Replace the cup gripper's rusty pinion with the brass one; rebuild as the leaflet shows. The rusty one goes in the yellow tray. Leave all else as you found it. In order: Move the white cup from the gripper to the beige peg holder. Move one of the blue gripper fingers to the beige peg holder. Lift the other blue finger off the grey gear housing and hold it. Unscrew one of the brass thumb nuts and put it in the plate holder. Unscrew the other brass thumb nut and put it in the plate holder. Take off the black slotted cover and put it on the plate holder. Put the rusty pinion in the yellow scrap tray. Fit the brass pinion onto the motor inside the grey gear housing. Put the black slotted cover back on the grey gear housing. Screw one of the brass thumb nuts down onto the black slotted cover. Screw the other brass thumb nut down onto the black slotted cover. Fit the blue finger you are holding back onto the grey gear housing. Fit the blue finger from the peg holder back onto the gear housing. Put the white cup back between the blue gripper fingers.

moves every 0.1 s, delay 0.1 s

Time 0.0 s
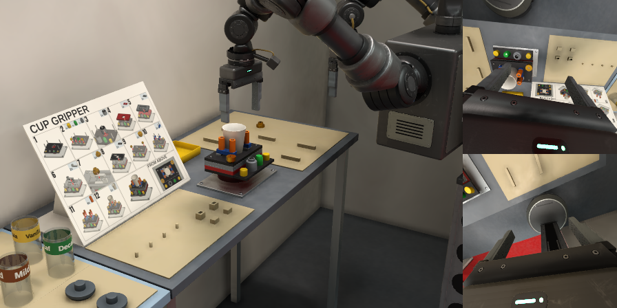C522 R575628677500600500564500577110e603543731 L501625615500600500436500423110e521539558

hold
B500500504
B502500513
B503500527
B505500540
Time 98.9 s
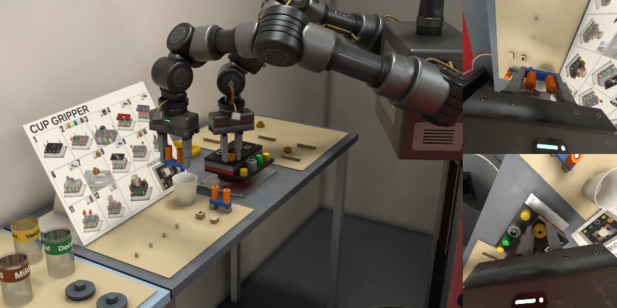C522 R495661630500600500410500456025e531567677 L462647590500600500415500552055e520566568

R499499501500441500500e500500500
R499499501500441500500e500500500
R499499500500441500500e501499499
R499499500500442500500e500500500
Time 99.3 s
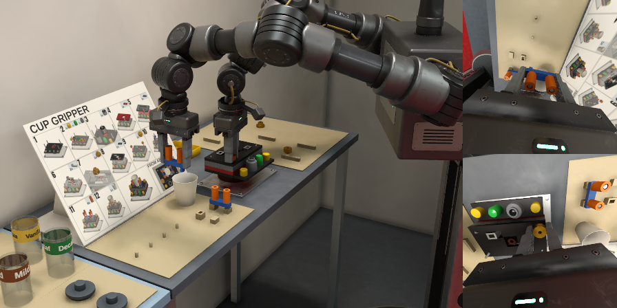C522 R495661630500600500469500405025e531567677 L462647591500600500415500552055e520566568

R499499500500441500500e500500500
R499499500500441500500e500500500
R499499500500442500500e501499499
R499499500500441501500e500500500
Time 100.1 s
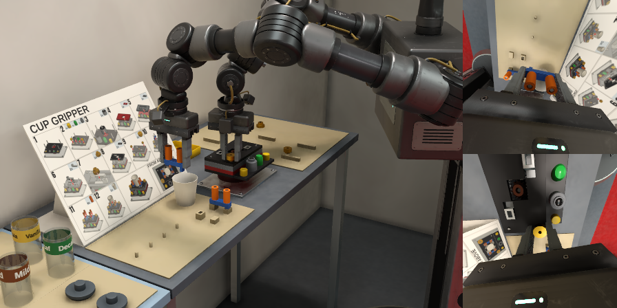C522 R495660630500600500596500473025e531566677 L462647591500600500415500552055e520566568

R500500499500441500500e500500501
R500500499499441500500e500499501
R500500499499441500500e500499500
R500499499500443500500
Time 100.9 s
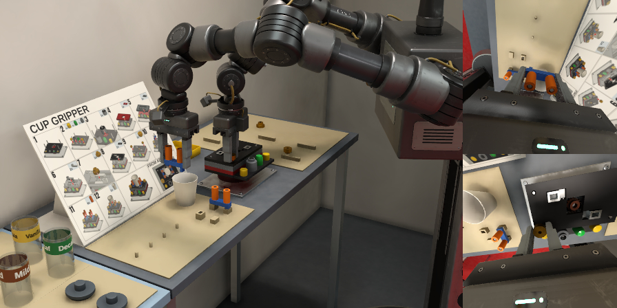C522 R495660630500600500543500590025e533564675 L462647591500600500415500552055e520566568

hold
hold
hold
R501494500
R501488500
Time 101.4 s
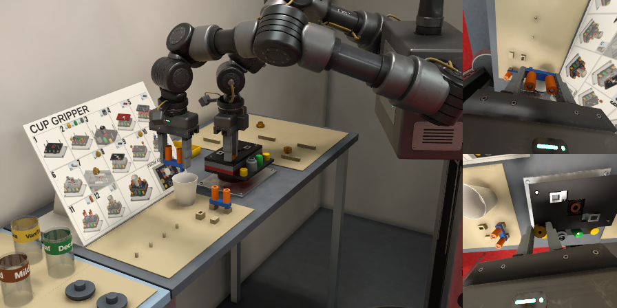C522 R495660630500600500540500592025e533563675 L462647591500600500415500552055e520566568

R501478502500503500500
R503473505500509500500
R508476513500522500500
R512484521500536500500
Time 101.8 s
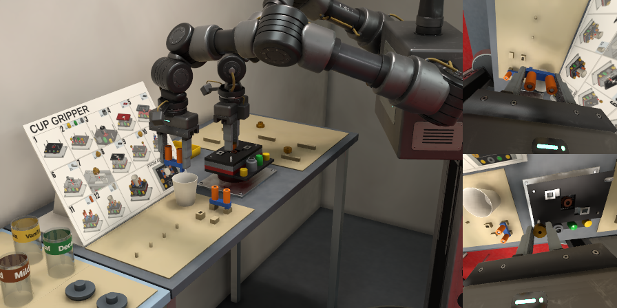C522 R496651631500600500548500588025e535558677 L462647590500600500415500552055e520566568

R516496529500549500500
R518505534500557500500
R520510535500559500500
R520511535500561500500
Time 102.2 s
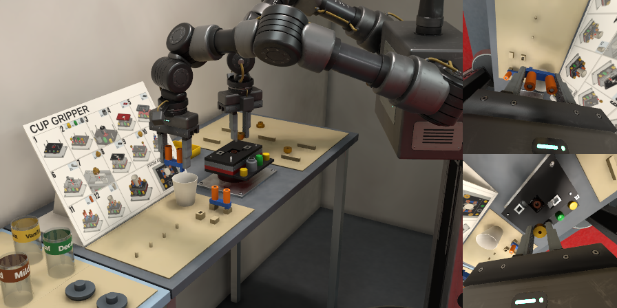C522 R502650643500600500592500538025e533557691 L462647591500600500415500552055e520566568

R520511534500561499500
R520511534500561499500
R520511535500561500500
R520511535500561500500e501512539
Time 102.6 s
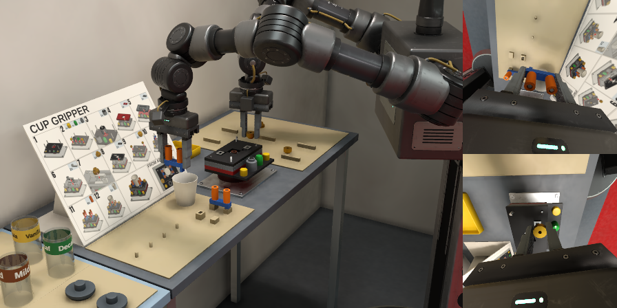C522 R510655656500600500590500457025e530563709 L462647591500600500415500552055e520566568

R521511535500562500500
R521510535500561500500e506506534
R520511535500561499500e508502532
R520513534500561499500e508505532
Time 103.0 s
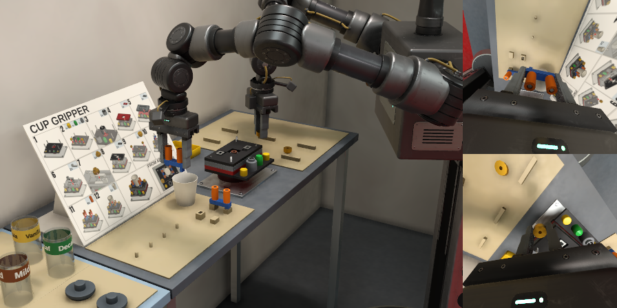C522 R518659670499600500529500404025e531567724 L462647591500600500415500552055e520566568

R519519532500557499500e506513530
R516526528500550500500
R511534519500534500500
R506538510501518500500
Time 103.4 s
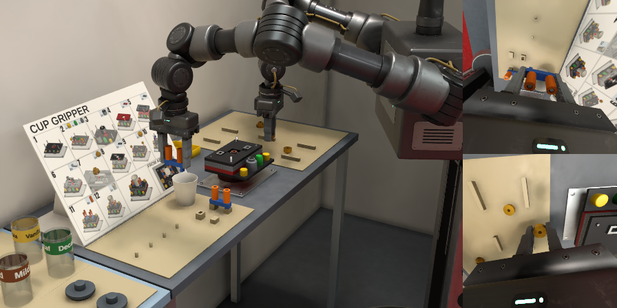C522 R524667682500600500457500410025e533572736 L462647591500600500415500552055e520566568

R502533503501507500500
R500523500500502500500
R500514500
R501508500
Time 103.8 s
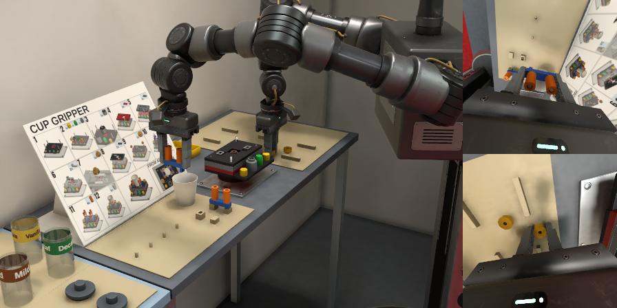C522 R525680684500600500448500415025e531582738 L462647591500600500415500552055e520566568

R501504500
hold
hold
hold
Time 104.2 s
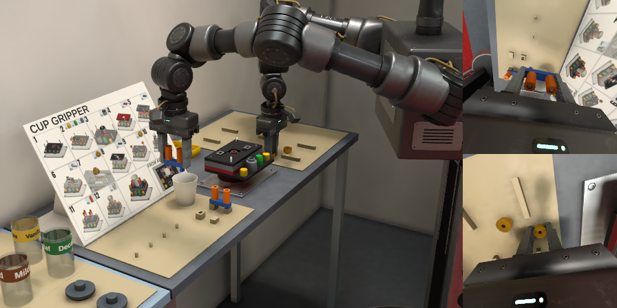C522 R526681684500600500448500415025e530584738 L462647591500600500415500552055e520566568

hold
R500500500500500500510
hold
hold
R500499500
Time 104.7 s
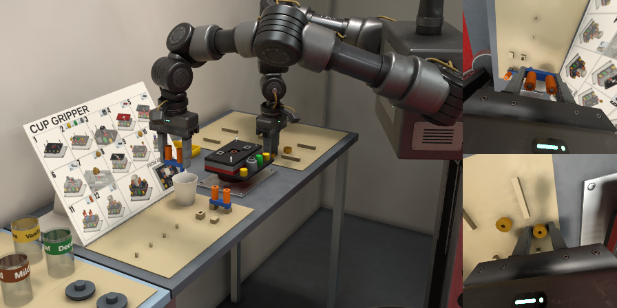C522 R525681684500600500448500415035e530584738 L462647591500600500415500552055e520566568

hold
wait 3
R500497500
R500492500
R501481500
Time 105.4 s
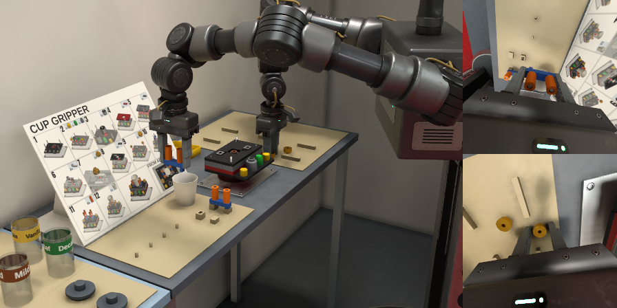C522 R525680684500600500448500415035e530584738 L462647591500600500415500552055e520566568

R501468500e507474501
R498458498500503500500e510465500
R495455493500509500500
R488459484500520500540
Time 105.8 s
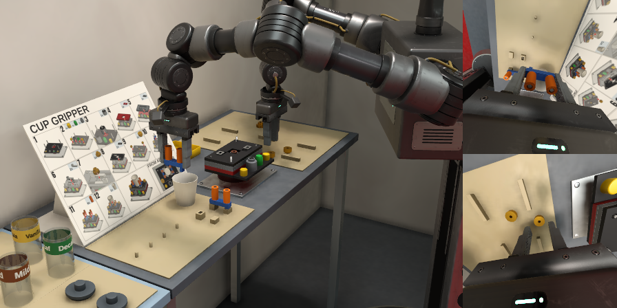C522 R525667683500600500446500416035e533575738 L462647591500600500415500552055e520566568

R479467474500533500540
R471476465500545499540e495477461
R466481458500553499540e492482453
R464483456500556500540e491490451
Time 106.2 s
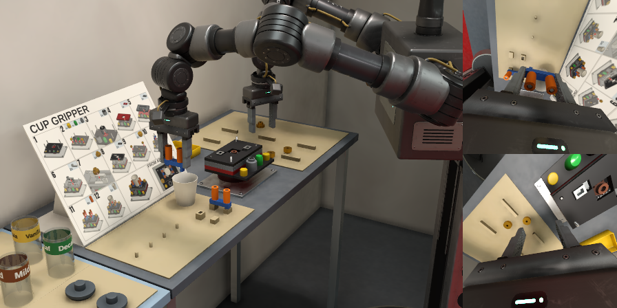C522 R514654670500600500408500461076e532563725 L462647591500600500415500552055e520566568

R466484456500556500500e493493450
R468487460500553501500e495495452
R472491465500547501500e496500457
R478499473500536501500e497503466
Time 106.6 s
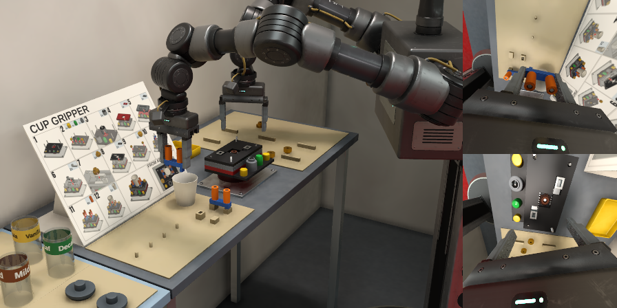C522 R503649656500600500403500524102e531561710 L462647591500600500415500552055e520566568

R486509483500523500500e497506476
R492516491500512500500e496510487
R497517497e496511496
R499512500499501501500
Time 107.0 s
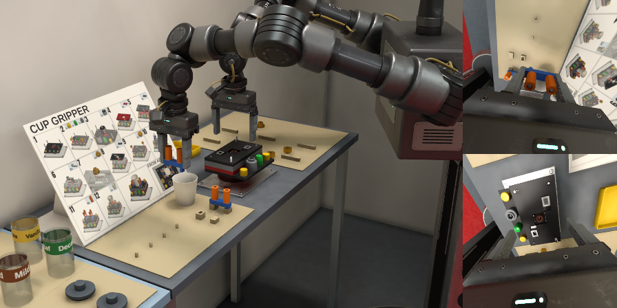C522 R497653649501600501414500552102e529563699 L462647591500600500415500552055e520566568

R501506501
R501501500
hold
hold
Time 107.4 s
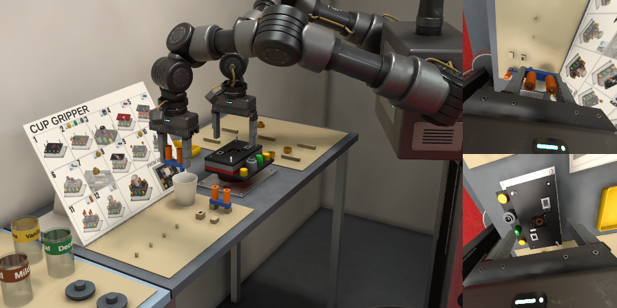C522 R497655649500600500415500552102e528566700 L462647591500600500415500552055e520566568

R500500500
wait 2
R500504500
R500508500
R500515500
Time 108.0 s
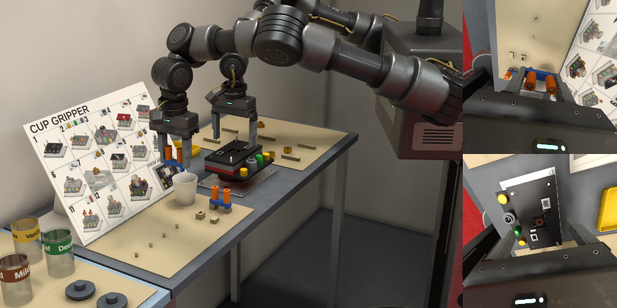C522 R497656649500600500414500552102e528566699 L462647591500600500415500552055e520566568

R500518500
R501517500
R501512500
R500506501
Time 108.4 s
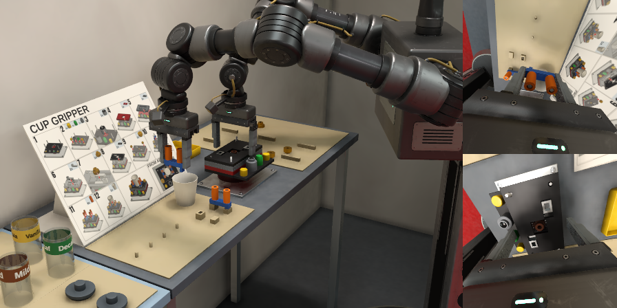C522 R497662649500600500414500552102e527570699 L462647591500600500415500552055e520566568

hold
hold
R501500500501500500480
hold
R500500499500500500500
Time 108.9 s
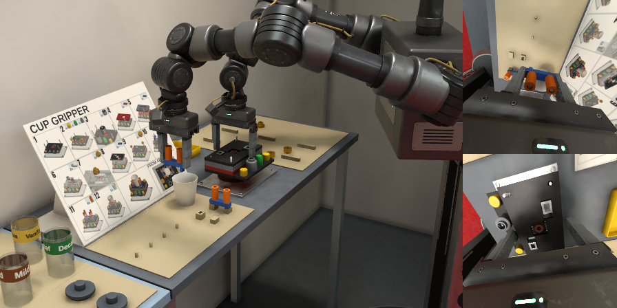C522 R497664649500600500414500552102e526571699 L462647591500600500415500552055e520566568

hold
hold
hold
R500495500
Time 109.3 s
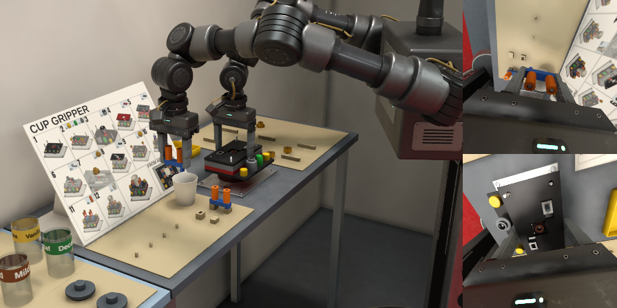C522 R497664649500600500414500552089e526571699 L462647591500600500415500552055e520566568

R500489500
R500482500
R501478501
R503476507
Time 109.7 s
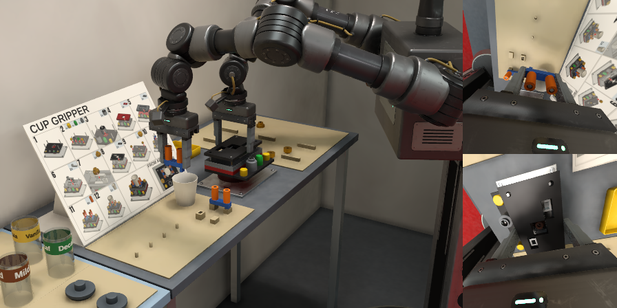C522 R497659649500600500414500552089e527569699 L462647591500600500415500552055e520566568

R505477515e507481514
R509484529e507484529
R514493542e507490542
R518502552e508497552
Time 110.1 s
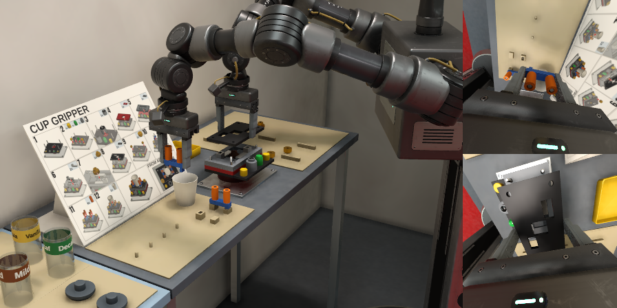C522 R500652657500600500414500552089e530562705 L462647590500600500415500552055e520566568

R518505555e511499553
R518506555e514499553
R518505555
R519505555
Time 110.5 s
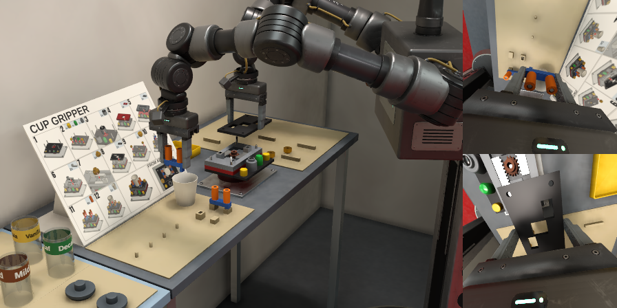C522 R507654678500600500414500552089e534562727 L462647591500600500415500552055e520566568

R519506555
R518507554
R517510551
R514520541e517512533
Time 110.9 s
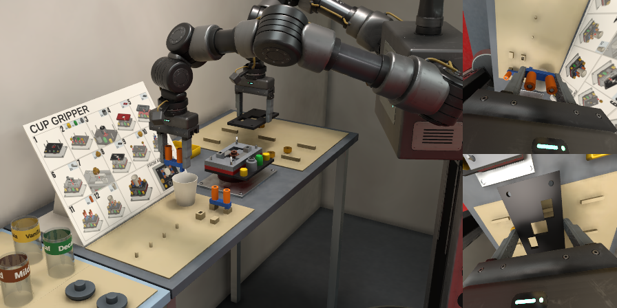C522 R514656700500600500414500552089e542564747 L462647591500600500415500552055e520566568

R510530528
R505538514
R502541505
R500534501
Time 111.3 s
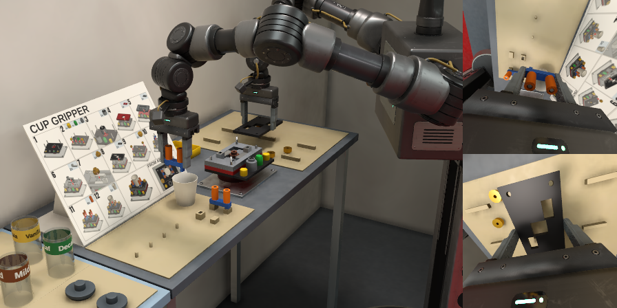C522 R517669710500600500414500552089e546571757 L462647591500600500415500552055e520566568

R500523500
R500513500
R501508499
hold
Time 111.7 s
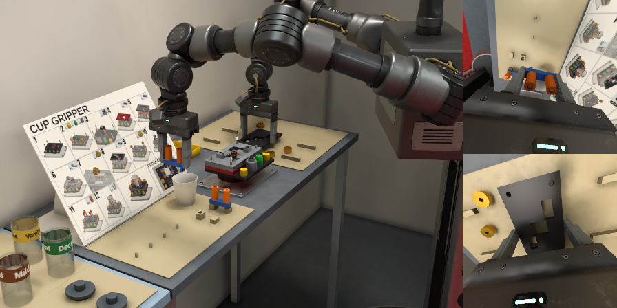C522 R517678710500600500414500552089e543579757 L462647591500600500415500552055e520566568

hold
hold
hold
R500500500500500500511
hold
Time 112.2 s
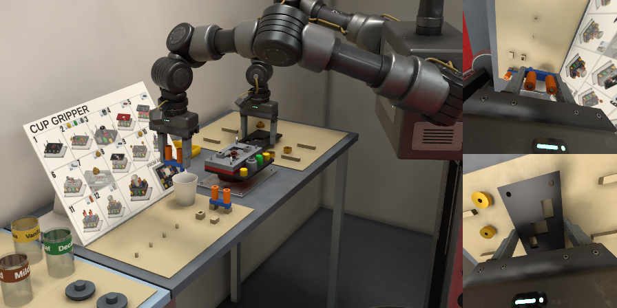C522 R517678710500600500414500552095e542579757 L462647591500600500415500552055e520566568

hold
hold
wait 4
R500497500
R501492500
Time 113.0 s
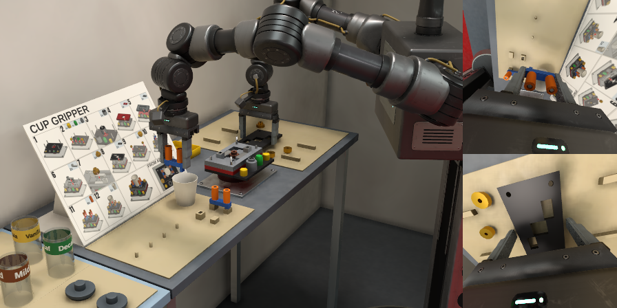C522 R517678710500600500414500552100e542579757 L462647591500600500415500552055e520566568

R500484497e502486497
R498474492
R494469481500500500460
R489470468500500500460
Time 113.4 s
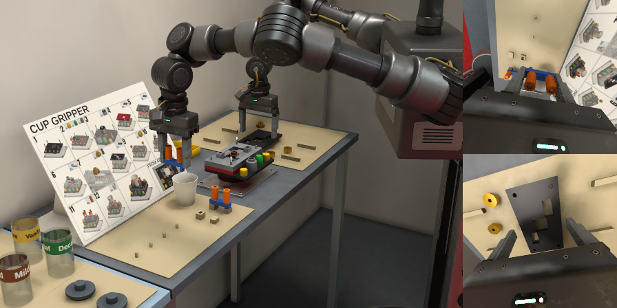C522 R517671708500600500414500552100e543574756 L462647591500600500415500552055e520566568

R486476458500500500460
R484480452500500500460
R483482449500500500460e482486453
R483483449500500500460
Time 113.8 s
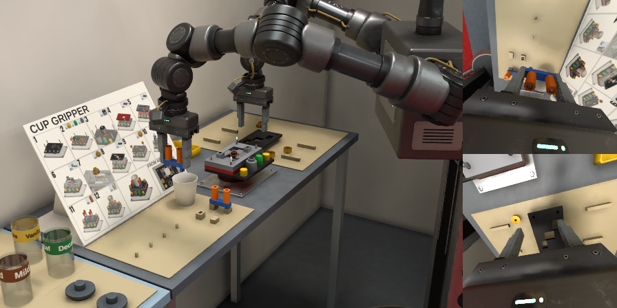C522 R511661691500600500414500552062e538568744 L462647591500600500415500552055e520566568

R484482449
R484482449
R484483449
R483483449e494491450
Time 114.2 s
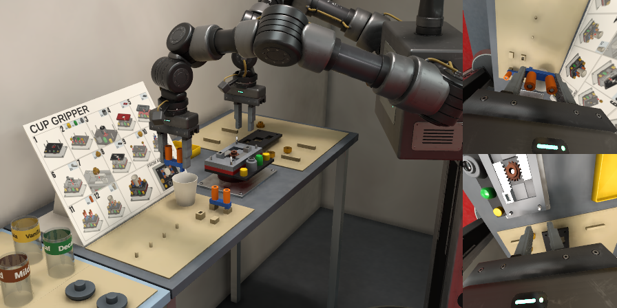C522 R504654669500600501415500552029e531563720 L462647591500600500415500552055e520566568

R484485451
R486489456
R490499467
R493510480
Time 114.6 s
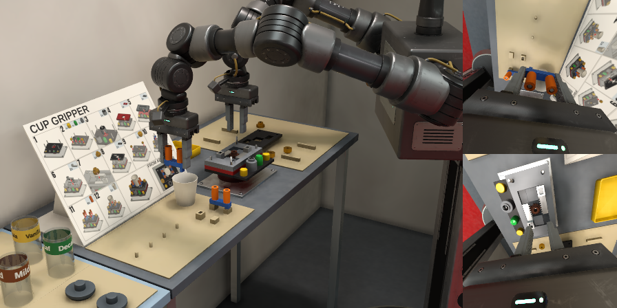C522 R498649651500600501414500552029e530562701 L462647590500600500415500552055e520566568

R496516491
R498516497
R500511499
hold
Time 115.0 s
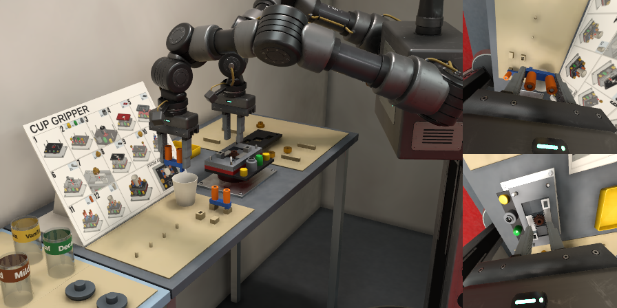C522 R497655649500600500415500552029e528565699 L462647591500600500415500552055e520566568

hold
hold
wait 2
R500504501
R500508501
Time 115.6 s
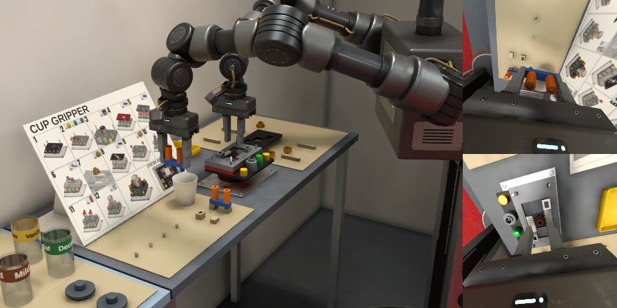C522 R497656648500600500414500552029e528566699 L462647591500600500415500552055e520566568

R500514501
R500518500500500499500
R500517500
R500512500
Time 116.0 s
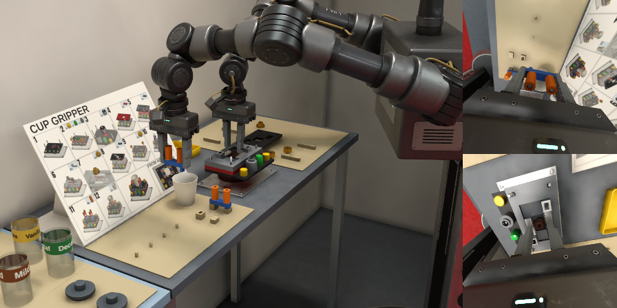C522 R497662649501600500414500552029e526571699 L462647591500600500415500552055e520566568

R501506500
R501502500
hold
R500500500500500500481
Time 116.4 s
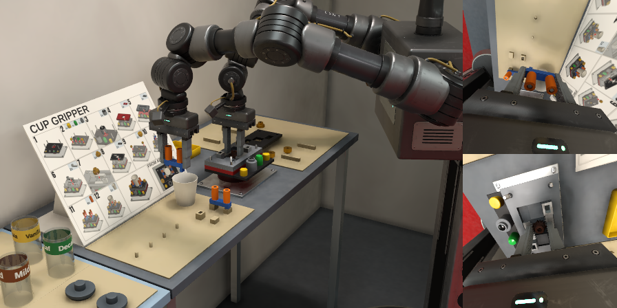C522 R497664649501600500414500552029e526572699 L462647591500600500415500552055e520566568

hold
hold
hold
hold
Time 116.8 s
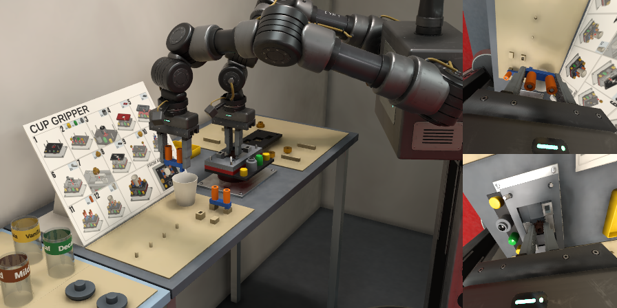C522 R497664649501600500414500552016e526572698 L462647591500600500415500552055e520566568

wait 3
R500495500
R500489500e504488500
R500480500e506483501
R500473501
R497469505
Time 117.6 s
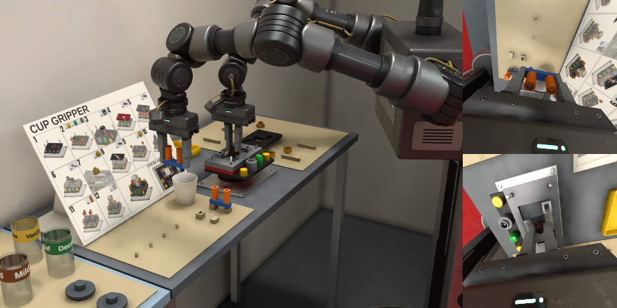C522 R497660649501600500414500552016e527569698 L462647591500600500415500552055e520566568

R491470510
R483480519
R476492528
R471503536
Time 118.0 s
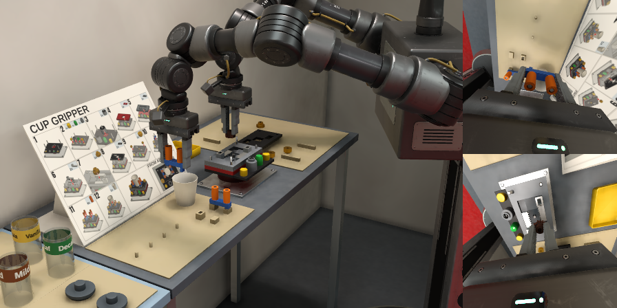C522 R493649654501600500414501552016e530562701 L462647591500600500415500552055e520566568

R467508540
R466511541
R465510541
R465511541
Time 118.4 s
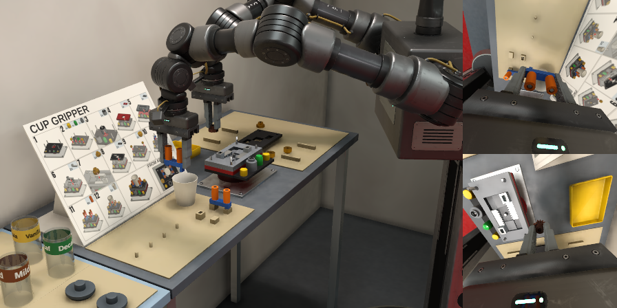C522 R479652669501600500414501552016e528567705 L462647591500600500415500552055e520566568

R465511540
R466514540
R469518536
R477527526
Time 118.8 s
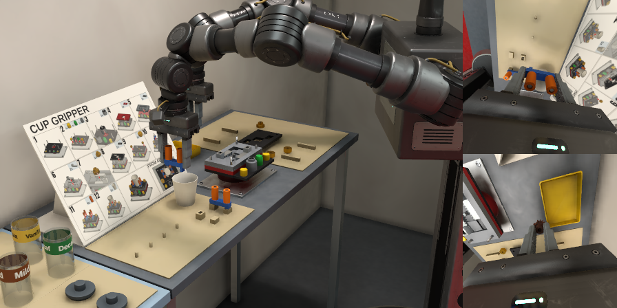C522 R467656684501600500414501552016e526573704 L462647591500600500415500552055e520566568

R485536517e492537493
R493541508e493537497
R498539503e495531500
R500530500
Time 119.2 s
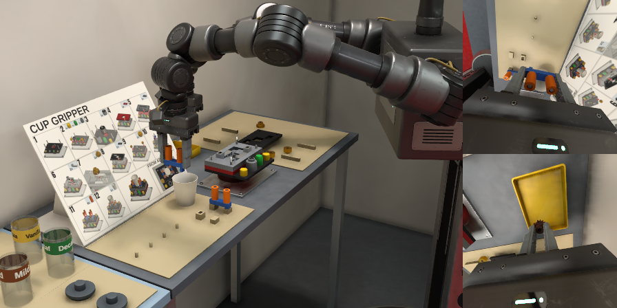C522 R460669691501600500414501552016e523587700 L462647591500600500415500552055e520566568

R500519500
R500511499
R500507500
R501504500
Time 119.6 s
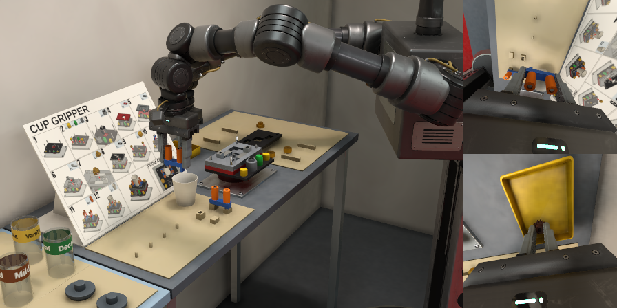C522 R460678692501600500414500552016e522594700 L462647591500600500415500552055e520566568

hold
hold
R500501500500500500511
hold
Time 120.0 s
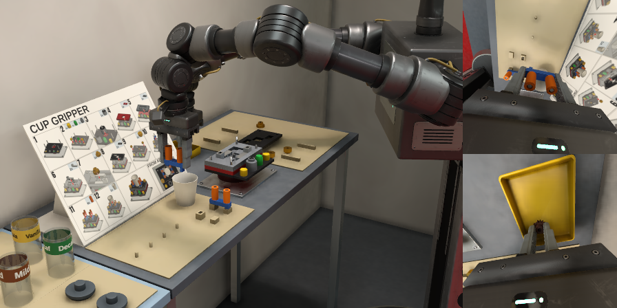C522 R460679692501600500414500552016e522594700 L462647591500600500415500552055e520566568

hold
R500500500
hold
hold
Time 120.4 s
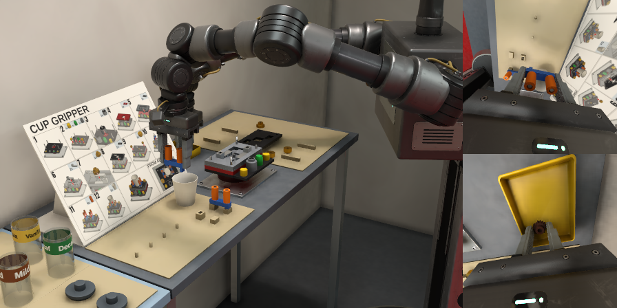C522 R460679692501600500414500552027e522594700 L462647591500600500415500552055e520566568

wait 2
R500499500
R500494500
R501487501
R504476504
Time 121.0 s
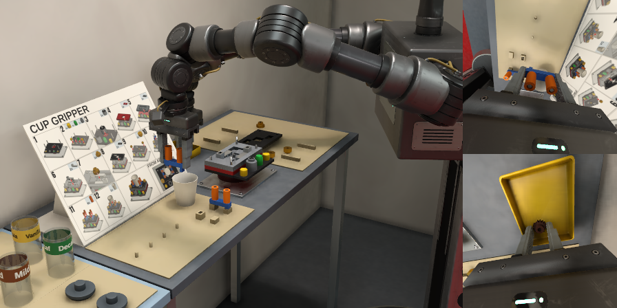C522 R460678692500600500414500552027e522594700 L462647591500600500415500552055e520566568

R510469509500500500503
R519472519
R529480529
R537488538
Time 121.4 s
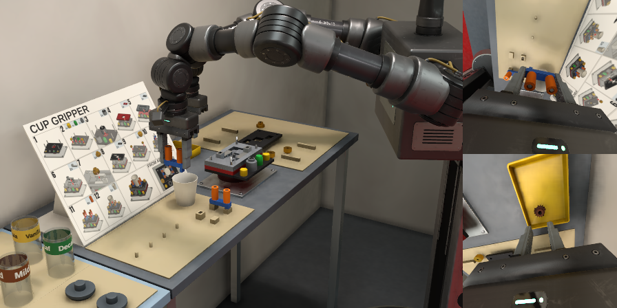C522 R465668697500600501414500552030e523584709 L462647590500600500415500552055e520566568

R541493541e523480569
R544495543e527484566
R544496543e530488561
R544496543e532492556
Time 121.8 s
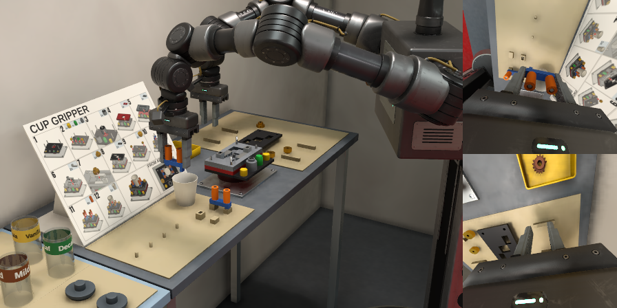C522 R483664715500600501414499552030e535574742 L462647591500600500415500552055e520566568

R543496544e534494552
R543496543e536495548
R543496543e538497545
R543496542e541498543
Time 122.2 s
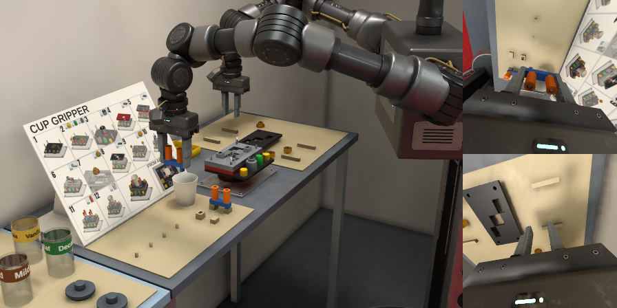C522 R498663730500600500414500552030e545573758 L462647591500600500415500552055e520566568

R542496542e542502540
R541498541e542503536
R537502537e540507532
R527510527e528509522
